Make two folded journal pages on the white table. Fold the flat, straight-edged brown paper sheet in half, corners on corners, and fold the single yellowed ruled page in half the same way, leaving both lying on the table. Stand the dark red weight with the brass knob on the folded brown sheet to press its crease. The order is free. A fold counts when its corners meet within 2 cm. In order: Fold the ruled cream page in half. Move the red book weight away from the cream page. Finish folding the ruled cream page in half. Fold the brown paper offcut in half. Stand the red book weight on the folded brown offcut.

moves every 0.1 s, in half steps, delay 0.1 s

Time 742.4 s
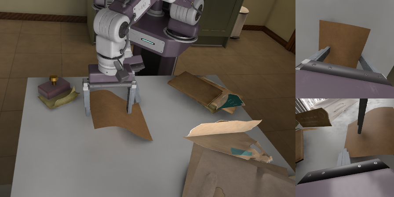C537 R510639422540566437416500446000e478539497 L488633398503600501403504477109e517550451

L500498502
L498498502
L494498501500498500500
L492500499
hold
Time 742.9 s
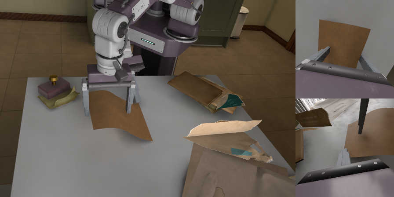C537 R510639422540566437416500446000e478539497 L487633398504600501403504476109e517550451

hold
hold
hold
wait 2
L509496503
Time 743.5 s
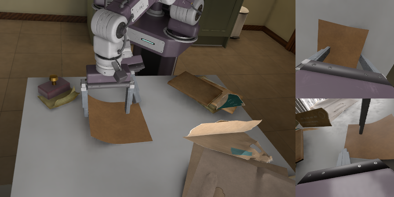C537 R510639422540566437416500446000e478539497 L487633398504600501403504476109e516551450

L517494505498500500495
L521490506
L519486507500500500475
L511484504500500500500
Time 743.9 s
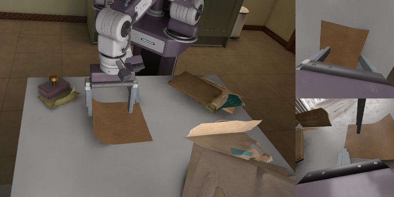C537 R510639422540566437416500446000e478539497 L490632398503600500403503476104e518547451

L504482501500500502477
L500482502
L498482500498500502477
L498482500
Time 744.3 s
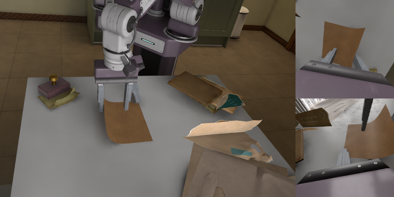C537 R510639422540566437416500446000e478539497 L491629399502600501403502476061e520545452

L498482500500500502476
L496484501500500502500
L494486501498500502486
L494488501
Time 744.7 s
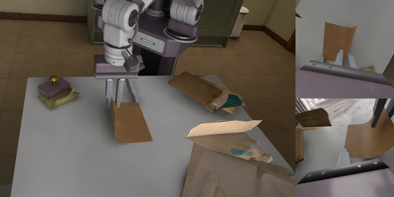C537 R510639421540566437416500446000e478539497 L491625398501600500403501476014e520544453

L498490500
hold
hold
hold
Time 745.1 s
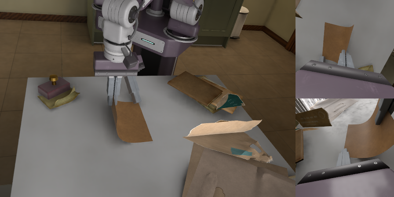C537 R510639422540566437416500446000e478539497 L490623398500600499403500476001e520543453

L507494505499498508500
L514490508497498517500
L522486508493498528500
L526484510492498534500
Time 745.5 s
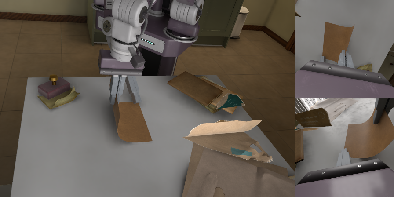C537 R510639422540566437416500446000e478539497 L492622399492600498403491475001e523539455

L526486512492498538500
L526492512492498538500
L524498510492498536500
L522504508492498536500
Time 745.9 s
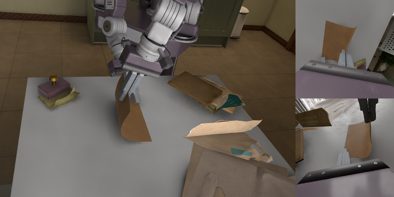C537 R510639422540566437416500446000e478539497 L497620401465593491410464475001e535528461

L519510507490500536500
L517514505490500536500
L515518505490500536500
L513524506490502536500
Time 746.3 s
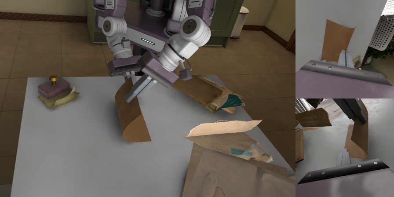C537 R510639422540566437416500446000e478539497 L502623402442580484423440478001e544526461

L513536504490502534500
L513546502491500530500
L511544502492500524500
L507532503495500515500
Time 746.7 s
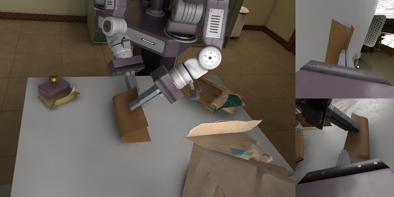C537 R510639422540566437416500446000e478539497 L505632402425563480439423482001e552534453

L501516504497500507500
hold
hold
hold
